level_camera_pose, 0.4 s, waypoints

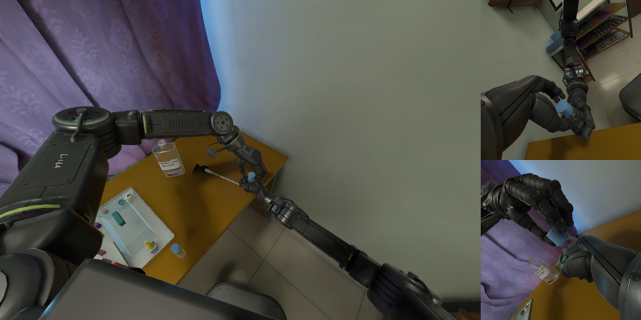R -13 519 340, -100 -4 5, 6 -7 100, 0, tips 18 54 89, 18 34 59, 4 32 57, -9 30 54, -19 30 46. L 37 471 343, 9 99 -11, -92 12 36, 38, tips 13 -14 104, 20 -65 105, 5 -64 105, -8 -34 55, -18 -33 50. Base. Head 14 49. Camera 1396, 0 75 66, 100 0 0
R497630335400496505506493600000t500500500i500500500m500500500r500500500l500500500 L509618336509599489408512536038t500500500i500500500m500500500r500500500l500500500 B500500500 E500500

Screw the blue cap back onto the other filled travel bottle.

R497631335400497505505491599000t504516485i499500496m500505495r499504494l501501500 L509618336511599491404513524038l501500499 E499500
